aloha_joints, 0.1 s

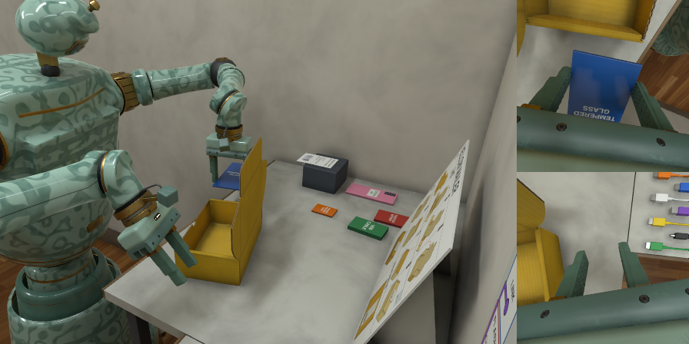R joints 112 54 -100 130 83 -89 101, 536 -202 896, 56 4 -83, 10 -100 2, 40. L joints 114 42 -97 114 128 -104 14, 480 166 888, 0 0 -100, -100 0 0, 77. Torso joints 200. Base. Camera 814 -658 1335, -27 86 -43, 95 30 1
[1.991, 0.733, -1.701, 1.988, 2.242, -1.814, 0.247, 0.70, 1.955, 0.949, -1.744, 2.263, 1.452, -1.554, 1.771, 0.37, 0.200, 0.000, 0.000, 0.000]

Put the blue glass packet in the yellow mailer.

[1.990, 0.538, -1.702, 1.881, 2.242, -1.775, 0.348, 0.66, 1.955, 0.950, -1.744, 2.264, 1.451, -1.553, 1.771, 0.37, 0.200, 0.000, 0.000, 0.000]
